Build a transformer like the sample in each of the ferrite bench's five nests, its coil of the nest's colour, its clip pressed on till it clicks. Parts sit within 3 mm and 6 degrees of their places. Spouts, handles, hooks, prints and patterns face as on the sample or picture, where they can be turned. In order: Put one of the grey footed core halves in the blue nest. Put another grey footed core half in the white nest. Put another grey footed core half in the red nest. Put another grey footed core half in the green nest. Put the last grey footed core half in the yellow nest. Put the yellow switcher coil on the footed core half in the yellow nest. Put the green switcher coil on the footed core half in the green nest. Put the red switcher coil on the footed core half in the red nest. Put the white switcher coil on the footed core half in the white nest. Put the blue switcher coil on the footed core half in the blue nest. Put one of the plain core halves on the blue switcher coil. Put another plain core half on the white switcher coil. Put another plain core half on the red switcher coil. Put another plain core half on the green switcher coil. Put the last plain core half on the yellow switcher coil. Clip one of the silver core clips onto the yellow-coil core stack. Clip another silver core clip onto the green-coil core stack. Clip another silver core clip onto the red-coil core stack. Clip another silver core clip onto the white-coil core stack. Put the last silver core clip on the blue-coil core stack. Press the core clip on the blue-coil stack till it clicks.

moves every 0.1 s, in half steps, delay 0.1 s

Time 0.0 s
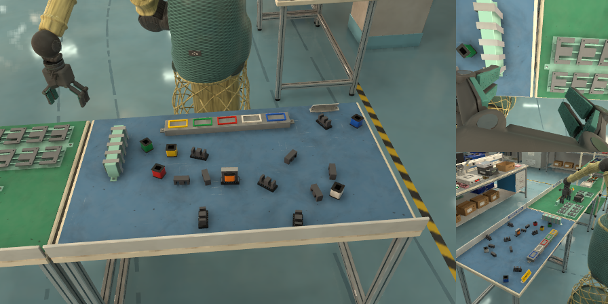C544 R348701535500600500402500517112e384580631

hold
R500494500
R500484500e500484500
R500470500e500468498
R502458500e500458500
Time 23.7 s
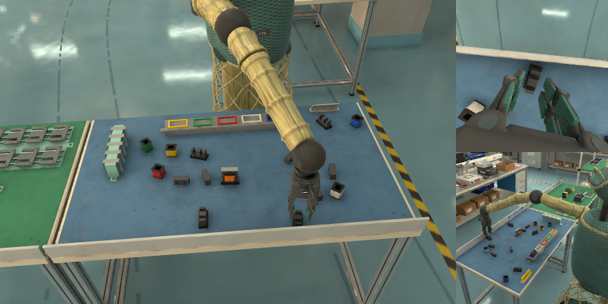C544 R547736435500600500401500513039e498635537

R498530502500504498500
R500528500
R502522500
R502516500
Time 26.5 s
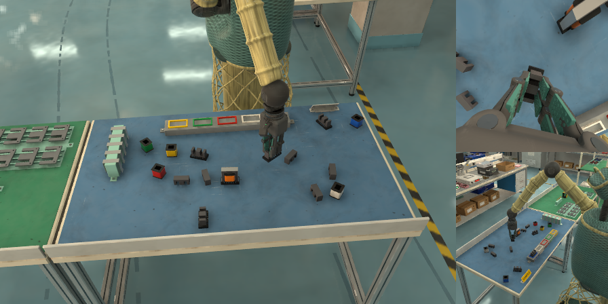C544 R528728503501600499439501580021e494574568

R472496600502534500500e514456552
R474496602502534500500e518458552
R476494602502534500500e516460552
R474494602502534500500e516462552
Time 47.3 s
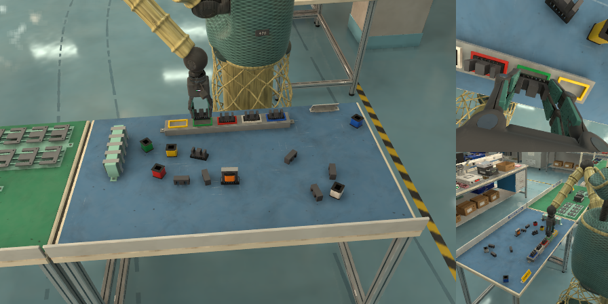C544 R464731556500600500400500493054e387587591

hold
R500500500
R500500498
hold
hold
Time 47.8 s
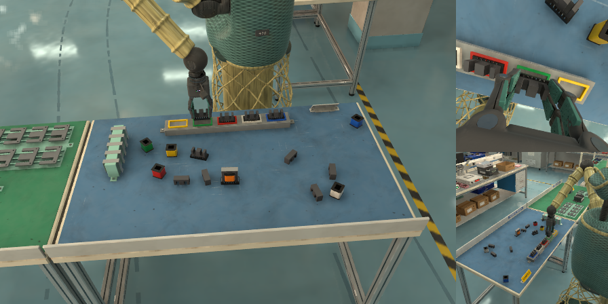C544 R464731555500600500400500493054e387587591

hold
R502510500
R504520500
R504518498
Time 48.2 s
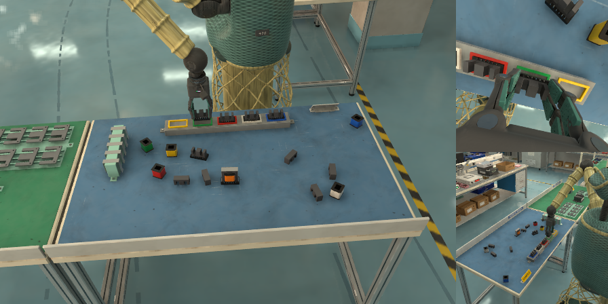C544 R464733555500600500400500493054e389588589

R500510500e500508492
R500508502e498508494
R500508502e502508494
R500508500e504506494
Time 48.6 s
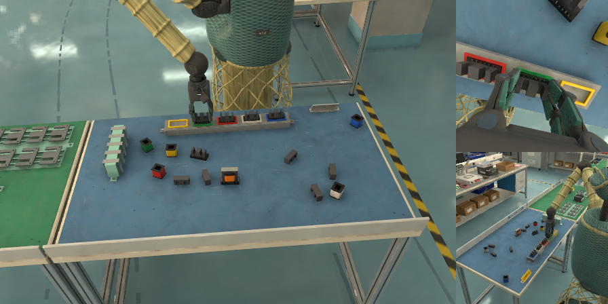C544 R464736555500600500400500493054e389589587

R502508500e502506492
R502506500
R500504500
hold
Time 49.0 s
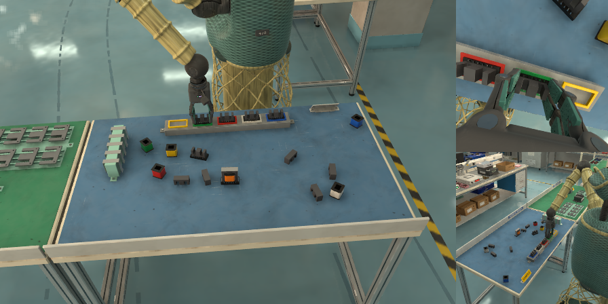C544 R464737555500600500400500493054e389590585

hold
R500504500500500500515
hold
hold
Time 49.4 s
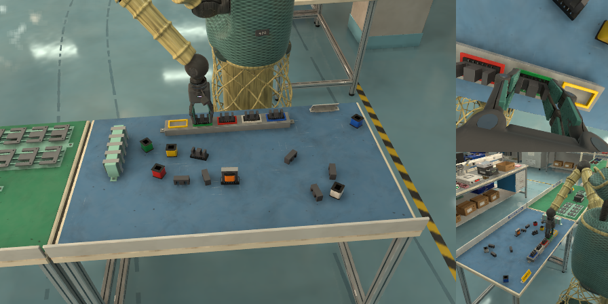C544 R464738555500600500400500493069e390590585

hold
R500488500
R502472500
R502462490500502500504
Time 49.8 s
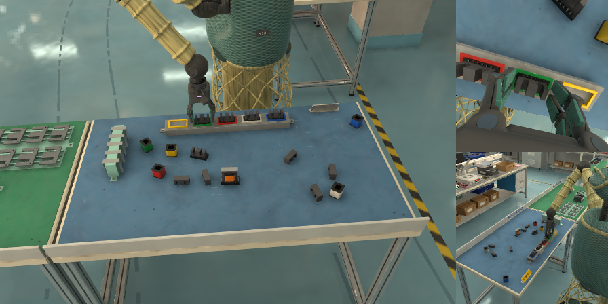C544 R464735555500600500400500493070e389589587

R500462470500506500500e492490520
R498470442500512500500e498500506
R496484416500520500500e510506484
R498494400500526500500e520512468
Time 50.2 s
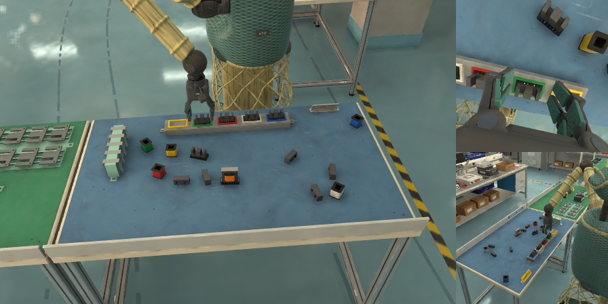C544 R464729543500600500400500502074e389588588

R498500398500528500500e524514460
R498508398500526500500e528518456
R496518400498526500500e532522450
R498526422498522500500e528524456
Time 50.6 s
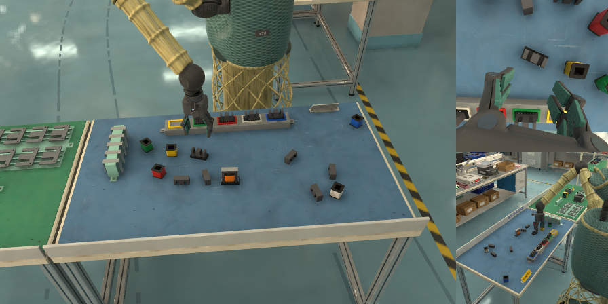C544 R463731520500600501403500523074e395592578

R500532454498512500500e520520466
R500526480498504500500e512514478
Re506504492
hold
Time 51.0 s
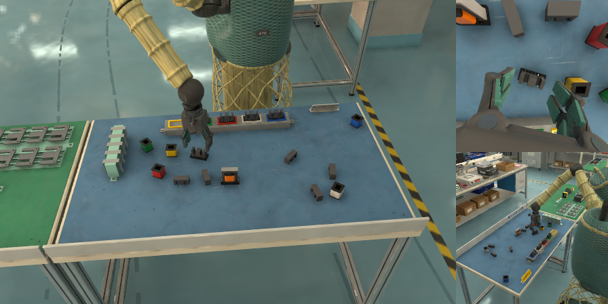C544 R463736514500600500404500529074e398595573

hold
hold
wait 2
R500500502
hold
